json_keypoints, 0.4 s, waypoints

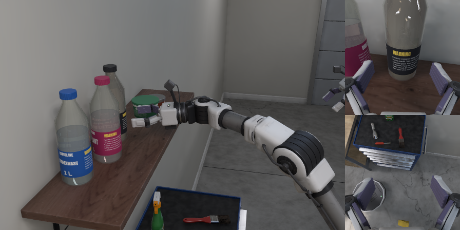R 583 -222 1557, 38 52 -77, 83 -56 3, 96. L 693 595 1650, 58 80 -11, 81 -59 0, 96. Camera -228 1028 2068, 79 -49 -38, -53 -85 0
{"right": {"points": [537.7, -283.9, 1649.7, 534.7, -189.4, 1555.8, 630.7, -254.4, 1558.9]}, "left": {"points": [622.9, 498.9, 1662.8, 739.9, 561.4, 1649.9, 646.1, 629.6, 1650.0]}}

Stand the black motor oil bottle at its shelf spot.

{"right": {"points": [538.4, -282.6, 1649.6, 535.3, -188.1, 1555.7, 631.4, -253.0, 1558.9]}, "left": {"points": [670.2, 562.3, 1658.5, 787.3, 624.7, 1646.0, 693.5, 693.0, 1646.2]}}
